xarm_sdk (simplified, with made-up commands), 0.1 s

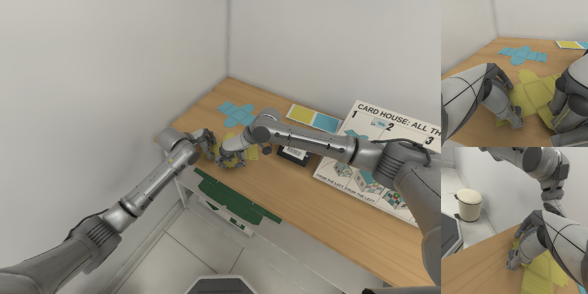R 543 -49 828, -12 -1 -99, 6 100 -1, 19, tips 16 27 122, 17 76 124, 7 47 80, -11 44 71. L 646 12 807, -6 -54 -84, -100 9 2, 29, tips 15 -20 122, 16 -82 123, 7 -47 80, -11 -43 71. Base. Head -1 51. Camera 126 -2 1468, 63 -1 -78, -2 -100 0
right.set_servo_cartesian([543.1, -48.9, 827.8, -179.2, -6.7, 176.3])
right.set_gripper_position(154)
right.move_thumb(15.8, 26.8, 122.1)
right.move_index(17.0, 76.5, 124.4)
right.move_middle(6.7, 47.0, 80.1)
right.move_ring(-10.6, 43.7, 71.4)
left.set_servo_cartesian([646.2, 12.4, 806.7, 178.9, -33.1, -94.5])
left.set_gripper_position(235)
left.move_thumb(14.6, -19.6, 122.1)
left.move_index(16.4, -82.0, 123.2)
left.move_middle(6.7, -47.0, 80.2)
left.move_ring(-10.6, -43.5, 71.3)
base.move(0.0, 0.0, 0.0)
head.move(-1.1, 51.2)

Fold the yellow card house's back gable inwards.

right.set_servo_cartesian([558.8, -51.4, 845.5, -179.0, -4.5, 175.7])
right.set_gripper_position(142)
right.move_thumb(15.9, 26.7, 122.1)
right.move_index(17.0, 72.5, 123.4)
right.move_middle(6.7, 46.3, 80.3)
right.move_ring(-10.5, 43.6, 70.7)
left.set_servo_cartesian([645.2, 13.0, 792.8, 178.4, -33.0, -94.2])
left.set_gripper_position(250)
left.move_thumb(14.5, -19.9, 124.9)
left.move_index(14.5, -85.2, 125.0)
left.move_middle(6.7, -47.7, 80.3)
left.move_ring(-10.6, -43.7, 72.0)
base.move(0.1, -0.1, 0.0)
